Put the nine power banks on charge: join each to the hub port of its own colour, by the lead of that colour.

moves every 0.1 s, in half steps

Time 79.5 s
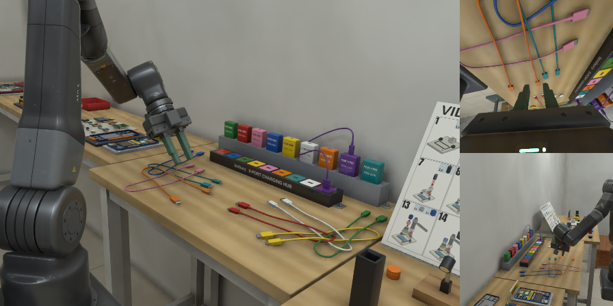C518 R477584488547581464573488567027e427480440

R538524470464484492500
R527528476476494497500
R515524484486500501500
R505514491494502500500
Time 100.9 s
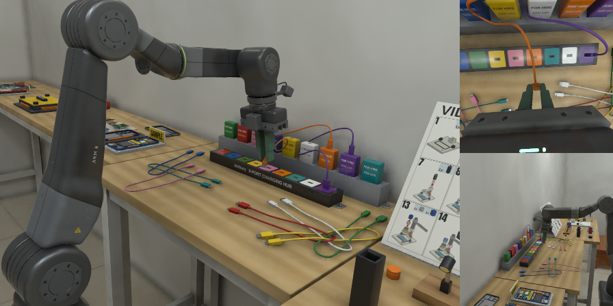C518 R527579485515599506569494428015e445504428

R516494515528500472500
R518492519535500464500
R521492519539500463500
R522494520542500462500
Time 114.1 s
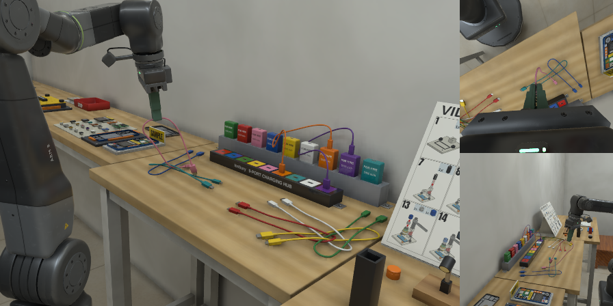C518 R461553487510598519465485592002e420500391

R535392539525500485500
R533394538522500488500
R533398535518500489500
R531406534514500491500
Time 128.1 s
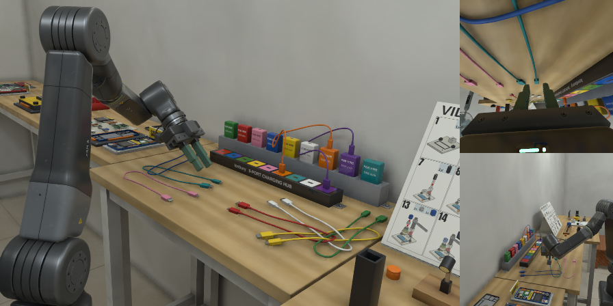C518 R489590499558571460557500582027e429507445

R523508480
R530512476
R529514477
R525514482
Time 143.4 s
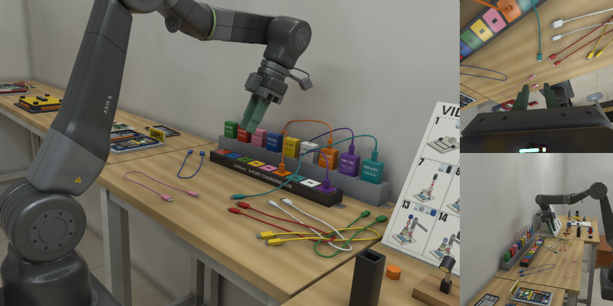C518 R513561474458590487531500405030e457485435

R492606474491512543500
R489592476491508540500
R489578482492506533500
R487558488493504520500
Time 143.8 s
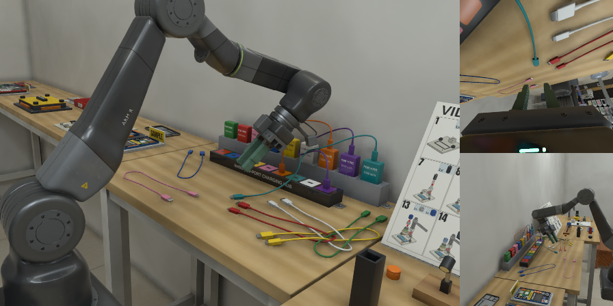C518 R511581469434574485524501403030e473494442

R488542492494502513500
R493522496
R499510499
R499504499
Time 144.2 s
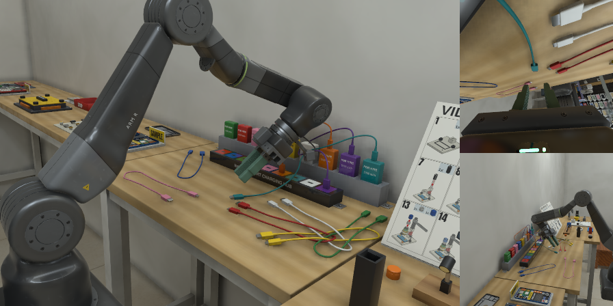C518 R510585469431571483524500403030e477497444

hold
hold
hold
R499508499
R500518500
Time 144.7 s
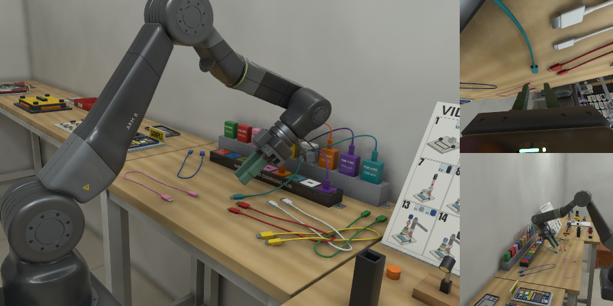C518 R510587469432571483524500403030e477498445

R500526500
R497530500
R497532500
R499528499
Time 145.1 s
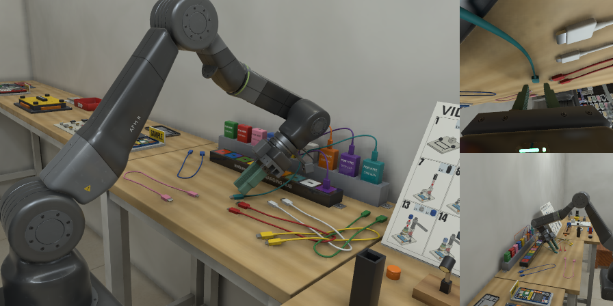C518 R510594469431571483524500403030e479500446

R499522499
R499516499
R500510500
R500508500
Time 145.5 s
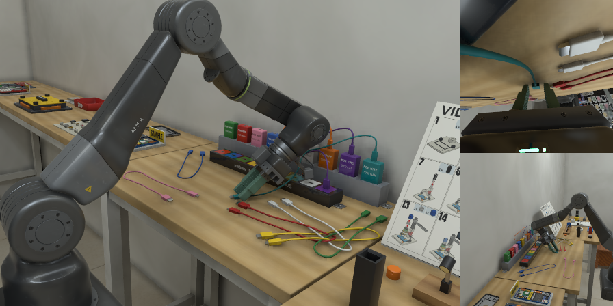C518 R510597469431571483524500403030e481502447

hold
hold
R499502499500500500470
R499500499
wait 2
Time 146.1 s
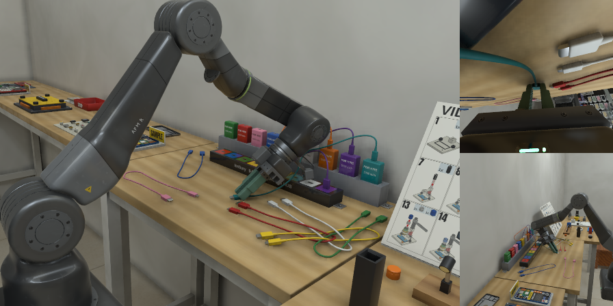C518 R510597469431571483524500403015e481502447

R497500500
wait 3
R497492500
R497484500
R497474500
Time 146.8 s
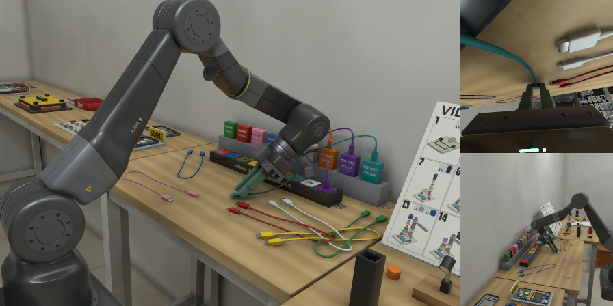C518 R510595469431571483524500403015e480501447

R499468499501500499500
R506462503508500488500
R513460506517500478500
R520466510525498466500
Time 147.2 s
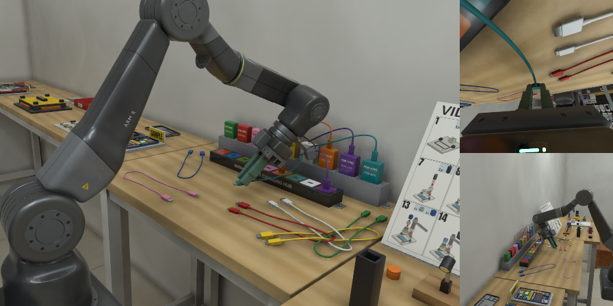C518 R512587470440579490525506403015e475496443

R528476514532498459500
R533482517534496453500
R536484517534496450500
R538484518533494449500
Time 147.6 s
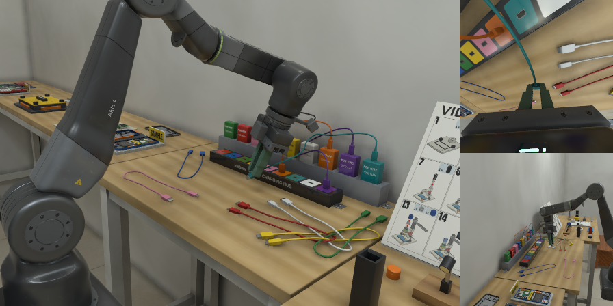C518 R520583474471595510532520407015e463486434

R539482519531492447500
R542484519530490446500
R542484519526488445500
R545486519523488445500
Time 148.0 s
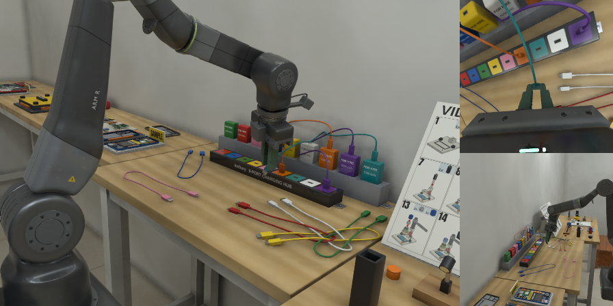C518 R529580478508595530548522415015e451480426

R546486520521488444500
R548488522520488442500
R546490523516486444500
R544496520512488448500
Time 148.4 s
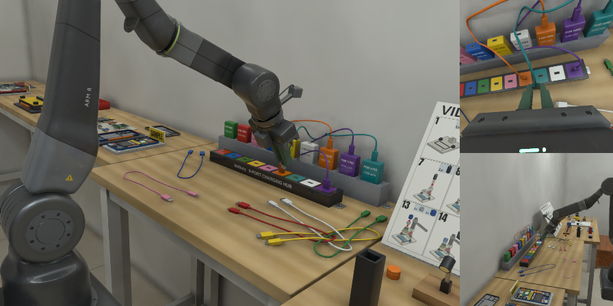C518 R539578483541580544563510423015e446479423

R539502519508490456500
R532514518504494471500
R526520516501496487500
R515518508
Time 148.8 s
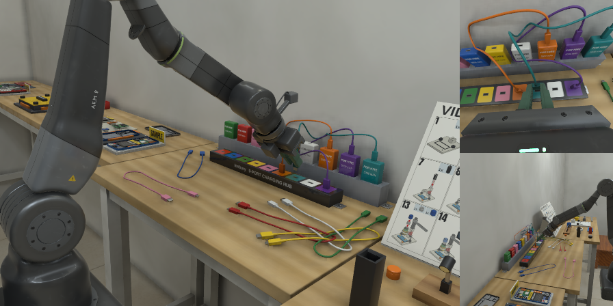C518 R546581486552571548568500426015e450480427

R504508501
R499504499
R497504500
hold
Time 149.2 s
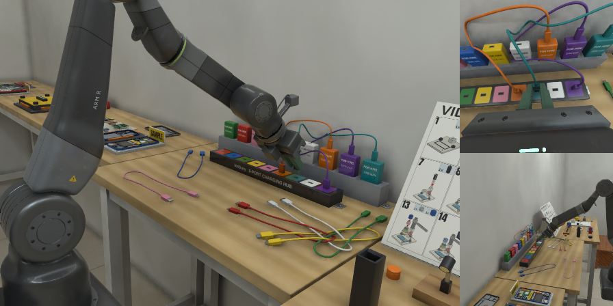C518 R546582487552571548567500426015e451481428

hold
R499498499
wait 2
R499506499
R499512499
R499514499
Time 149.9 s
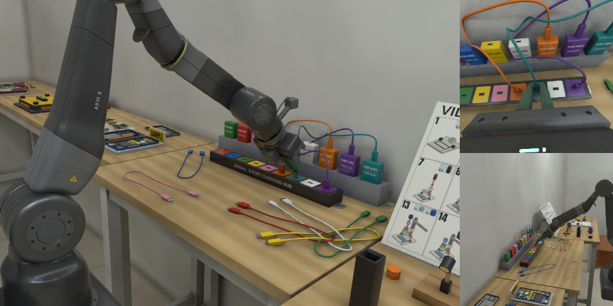C518 R546584486552571548567500426015e452481429

R499510499
R499510499
R499510499
R499512499
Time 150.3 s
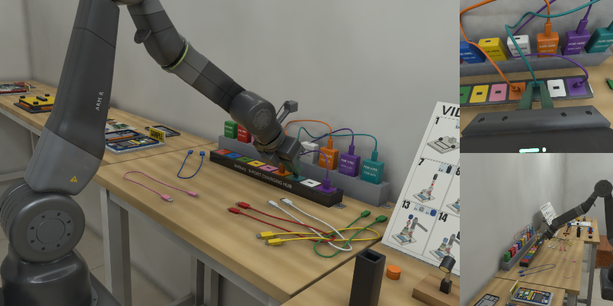C518 R546586486553570548567500426015e453482429

R500516500
R500520500
R500522500
R500526500
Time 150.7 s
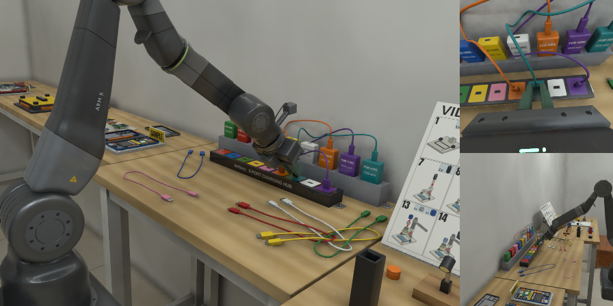C518 R546587486553569548567500426015e454482430

R500528500
R500524500
R500528500
hold
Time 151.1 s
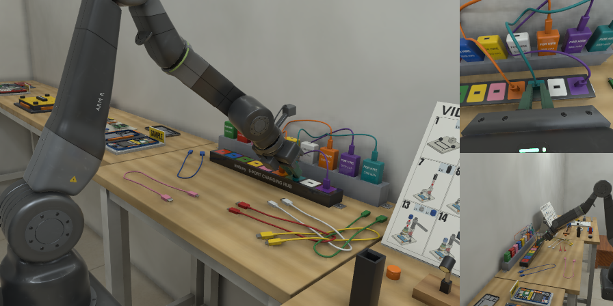C518 R546588486554569549567499426015e455482430

R500526500
R500514500
R500504500
R500500500
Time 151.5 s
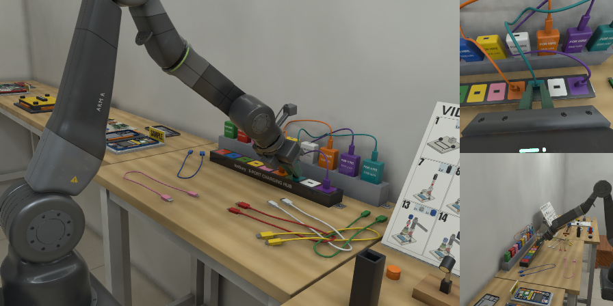C518 R546588486553570548567500426015e454482430

hold
hold
R499500499500500500511
hold
hold
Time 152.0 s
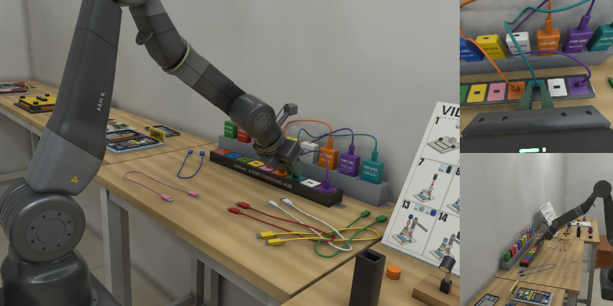C518 R546588486552571548568500426025e454482430

hold
R497496497
R491488492
R482476484
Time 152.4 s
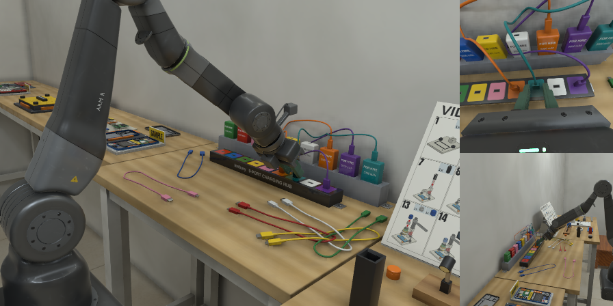C518 R546587486552571548567500426026e453482429

R473466476
R467456471
R461448465
R456452471497494497500
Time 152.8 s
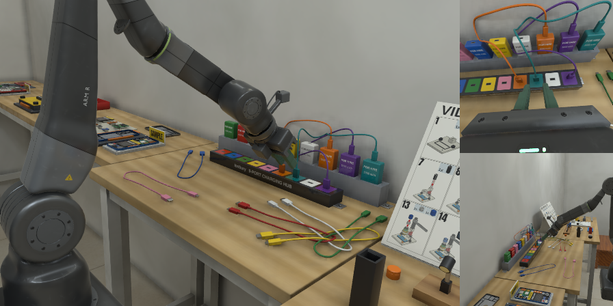C518 R539578480552571548568500426026e443478421

R452464484488482492500
R453478498480468487500
R456490506472460486500
R461498510470456486500
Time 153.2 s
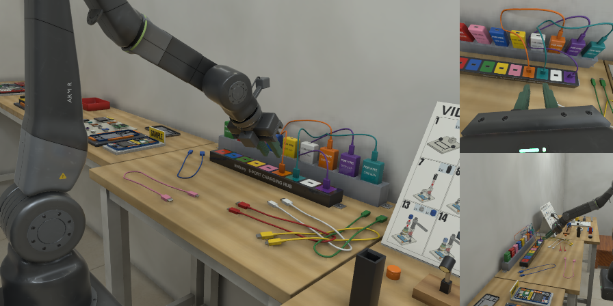C518 R529572478548573548581484443026e434475415

R461500513468452485500
R460500515471452484500
R461502516472452486500
R463506515472450486500
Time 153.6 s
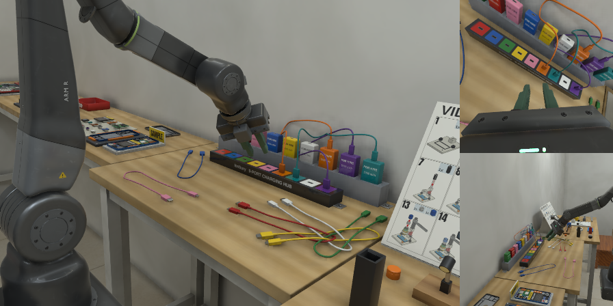C518 R521573481540579547592465480026e432475414

R463506515472450486500
R463506515472450486500
R464506516474450487500
R464506516475448489500
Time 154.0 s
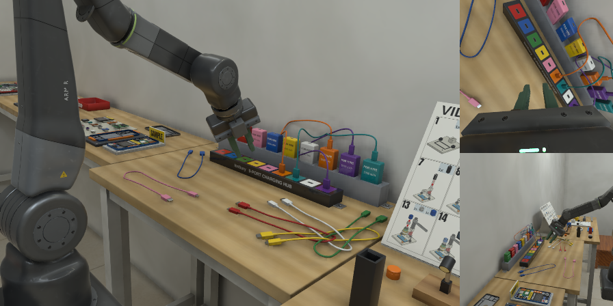C518 R513574485531584543587456523026e431475414

R464506516475448489500
R464506516475448489500
R464508516477448490500
R464508516478448491500
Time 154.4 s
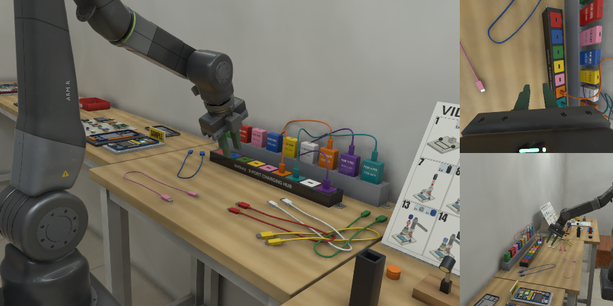C518 R505576488523590538566457562026e431475415

R465508515480446490500
R465508515480446490500
R467508516478446491500
R465510517480446493500
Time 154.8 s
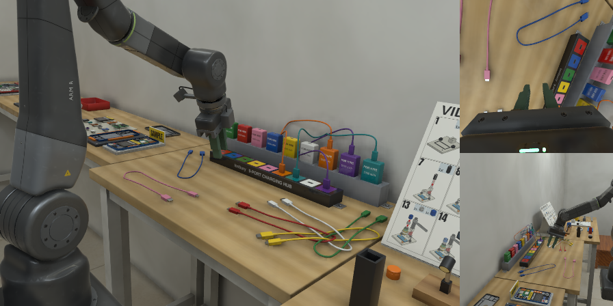C518 R498578492516594531532466588026e431476418

R465510515481446494500
R467510513481446494500
R468510514481446494500
R468512514481444497500
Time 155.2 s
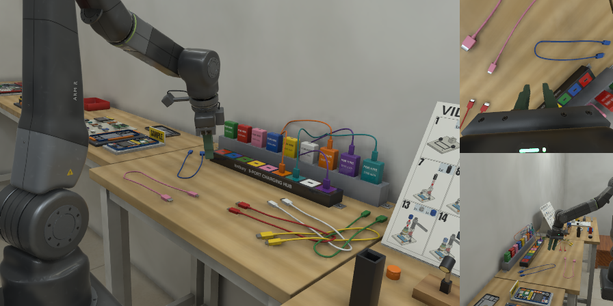C518 R491580495510597522492479597026e432476422

R467512513482444500500
R468512514483446498500
R468514514483446498500
R470516513483448501500
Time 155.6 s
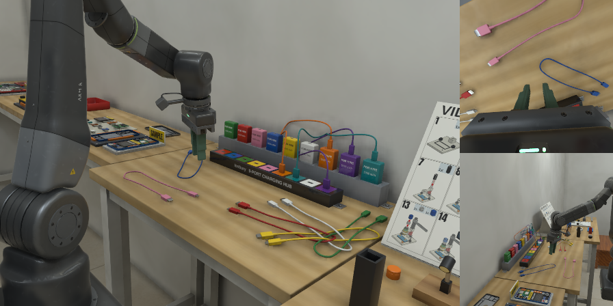C518 R484583498504599511452493588026e434478429

R475514510485454502500
R479518508487466502500
R482522505490480502500
R486522504494490503500
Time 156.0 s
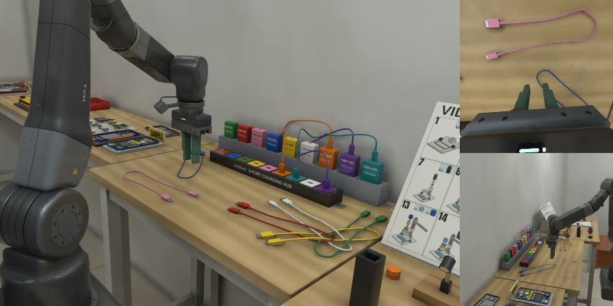C518 R479587501501600501431500572026e435479435

R494514500
R499506499
R500502500500502500500
R500502500
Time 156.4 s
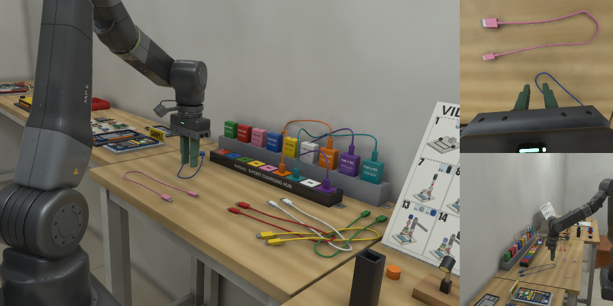C518 R478590501500600500430500572026e435480437

hold
hold
hold
R500498497500500500495
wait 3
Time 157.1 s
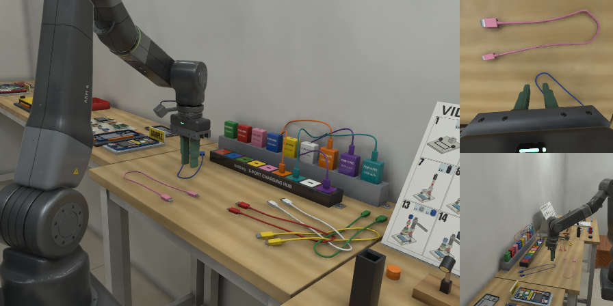C518 R478590501500600500430500572021e435480437

hold
hold
R501506501500492500500
R505516507500478500500
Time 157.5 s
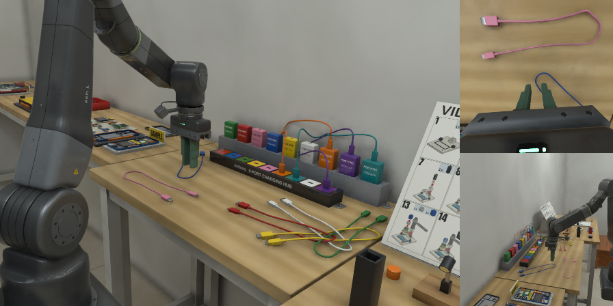C518 R478591501500600500427500569021e435480437

R508524510500474500500
R506526505500480500500
R504526501500488500500
R501522499
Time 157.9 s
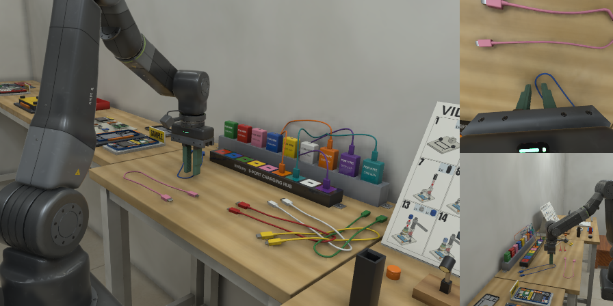C518 R480597503500600500419500558021e437482442

R499518499
R499512499
R500508497
hold
hold
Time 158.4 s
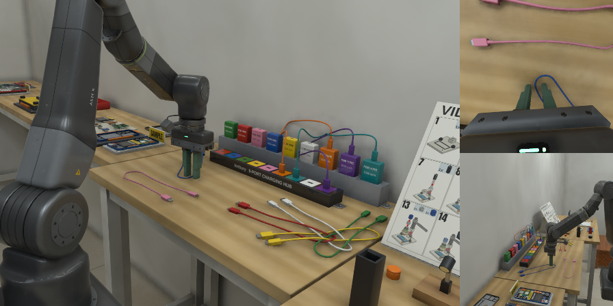C518 R479599503500600500419500558021e438482443

R500502497500500500479
R500500497
hold
hold
hold
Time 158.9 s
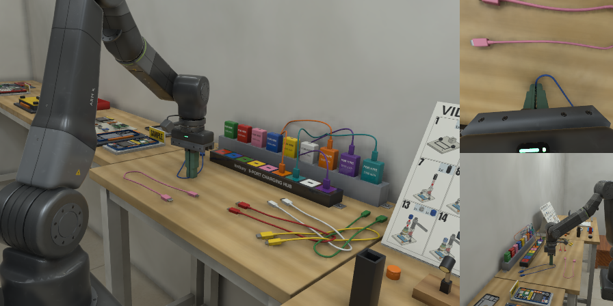C518 R479599503500600500419500558002e438482443

hold
hold
R501482499
R500462500
R499444501
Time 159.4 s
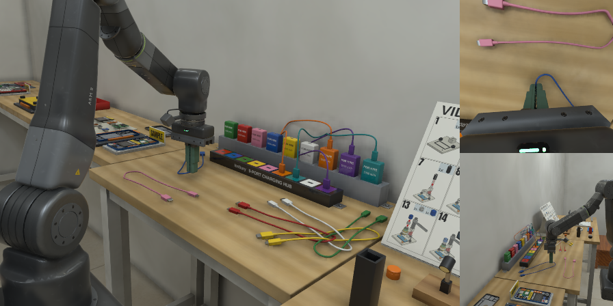C518 R480593503500600500419500558002e437482441

R500434506503500497500
R503424511508500494500
R505416515517500491500
R505408521523500486500
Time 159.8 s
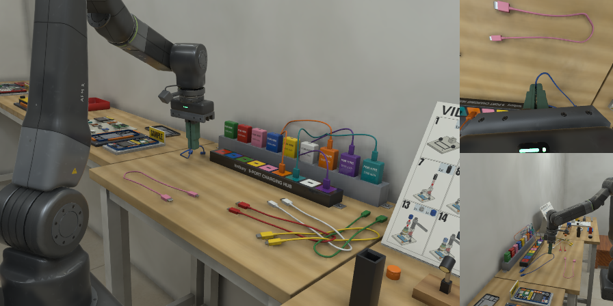C518 R480577506505599509419499559002e433478432

R508400526530500481500
R507396531536500478500
R509394532536500478500
R509392532533500481500
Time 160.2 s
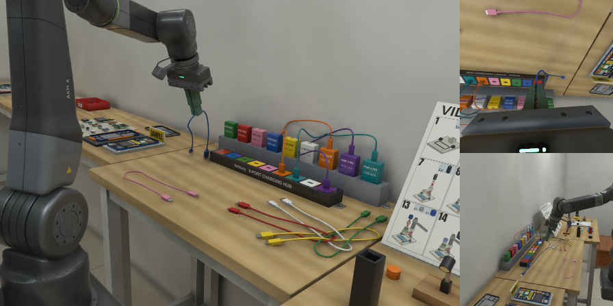C518 R482554513520592533419497558002e427475418

R509392532528498484500
R507394528517498491500
R506400527508500497500
R504408522
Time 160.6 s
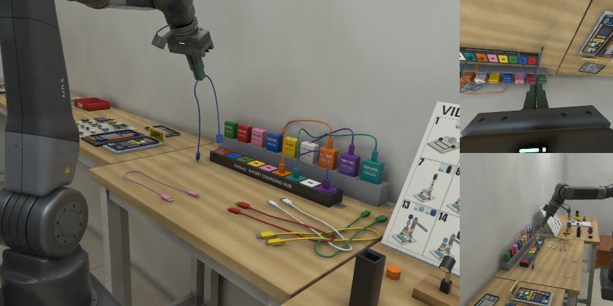C518 R484532519525587543418496557002e425475413

R504414520
R502422518
R502432515
R502444510
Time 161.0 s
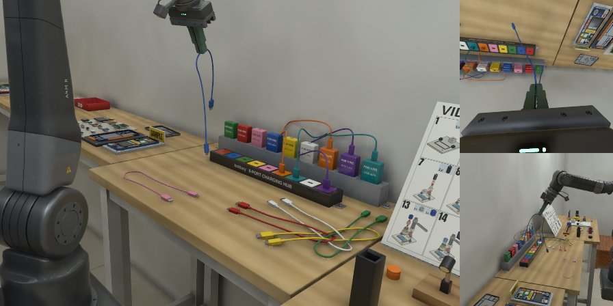C518 R484516523525587543418496557002e426475416

R502454504
R501474501
R500492500
hold
